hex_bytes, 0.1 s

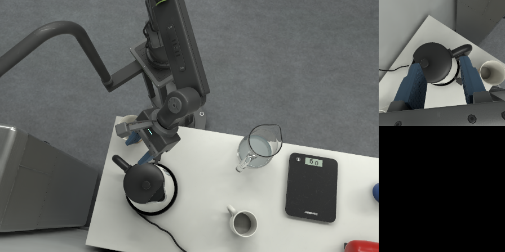R -118 760 161, -57 72 -39, -57 0 82, 46. Camera 1140, 0 96 28, 100 0 0

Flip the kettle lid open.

7A07468E882A8267E081D
